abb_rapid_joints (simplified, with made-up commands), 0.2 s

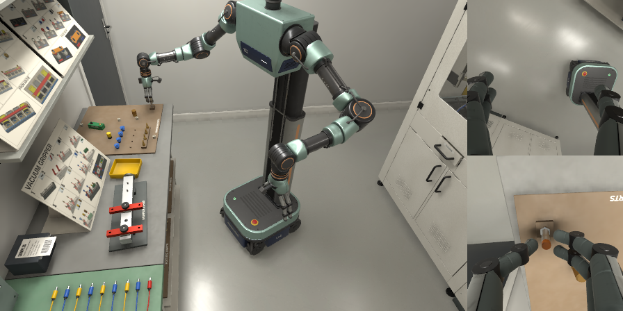R joints 16 42 63 -138 86 100, 466 -554 78, 2 3 -100, 46 89 3, 19, tips 0 -18 144, 12 19 146, -12 18 146. L joints -13 64 100 -118 81 -81, 378 502 138, 0 0 -100, 0 -100 0, 126, tips 0 75 145, 12 -74 147, -12 -74 147. Torso joints 880. Base. Camera 925 1044 1046, -41 -62 -66, -84 54 1
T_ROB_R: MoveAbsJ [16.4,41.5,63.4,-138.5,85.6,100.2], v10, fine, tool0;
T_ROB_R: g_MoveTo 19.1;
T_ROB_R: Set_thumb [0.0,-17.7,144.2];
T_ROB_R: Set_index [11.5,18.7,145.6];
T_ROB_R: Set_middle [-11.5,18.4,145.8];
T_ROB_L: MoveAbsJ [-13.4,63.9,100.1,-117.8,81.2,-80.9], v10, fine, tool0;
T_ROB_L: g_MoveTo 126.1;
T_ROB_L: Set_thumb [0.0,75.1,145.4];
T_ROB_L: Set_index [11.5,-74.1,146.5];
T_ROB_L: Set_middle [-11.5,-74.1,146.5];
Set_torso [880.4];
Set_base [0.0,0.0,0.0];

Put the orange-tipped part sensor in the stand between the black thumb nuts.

T_ROB_R: MoveAbsJ [17.2,39.5,59.5,-140.7,82.4,97.5], v150, fine, tool0;
T_ROB_R: g_MoveTo 7.7;
T_ROB_R: Set_thumb [0.0,-14.5,143.2];
T_ROB_R: Set_index [11.5,14.6,145.2];
T_ROB_R: Set_middle [-11.5,15.2,144.9];
T_ROB_L: MoveAbsJ [-13.5,64.0,100.1,-117.8,81.1,-80.8], v10, fine, tool0;
Set_base [0.1,0.2,0.0];
